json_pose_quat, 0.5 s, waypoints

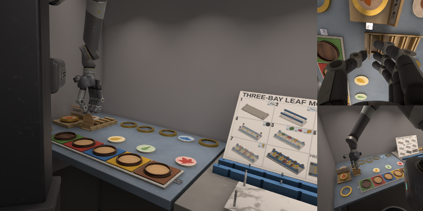R 565 -175 108, 0 0 -100, 68 -73 0, 14, tips 0 -19 176, 30 17 178, 0 18 178, -30 17 178. Base. Camera -583 -176 358, 94 -30 -19, -29 -95 7
{"arm": {"position": [0.565, -0.175, 0.108], "rotation": [0.000, -0.931, -0.365, -0.001], "gripper": 0.014, "thumb": [0.000, -0.019, 0.176], "index": [0.030, 0.017, 0.178], "middle": [0.000, 0.018, 0.178], "ring": [-0.030, 0.017, 0.178]}, "base": [0.000, 0.000, 0.000]}

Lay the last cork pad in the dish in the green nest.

{"arm": {"position": [0.566, -0.175, 0.085], "rotation": [0.001, -0.933, -0.361, -0.001], "gripper": 0.009, "thumb": [0.000, -0.016, 0.176], "index": [0.030, 0.013, 0.178], "middle": [0.000, 0.015, 0.178], "ring": [-0.030, 0.014, 0.178]}}
